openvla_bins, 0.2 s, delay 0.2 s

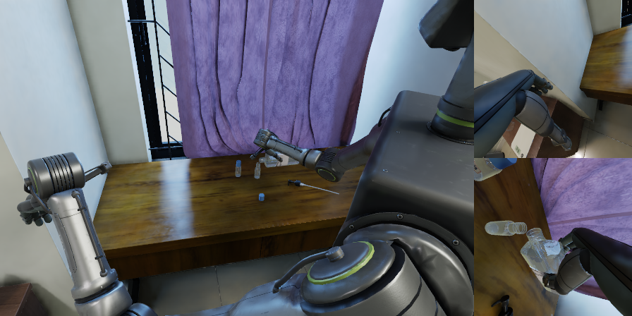R 216 -7 1438, 64 56 53, -27 -48 84, 40, tips 18 26 147, 25 85 149, 5 84 149, -15 81 145, -33 82 130. L -422 169 677, -4 84 54, 84 32 -44, 114, tips 18 13 147, 25 -124 148, 5 -124 149, -15 -125 145, -33 -123 122. Camera 1638, 4 -84 -54

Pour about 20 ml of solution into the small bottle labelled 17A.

128 128 128 128 128 128 56 128 128 128 128 128 128 128 128 128 128 128 128 128 128 128 128 128 128 128 128 128 255 128 128 128 128 128 128 128 128 128 128 128 128 128 128 128
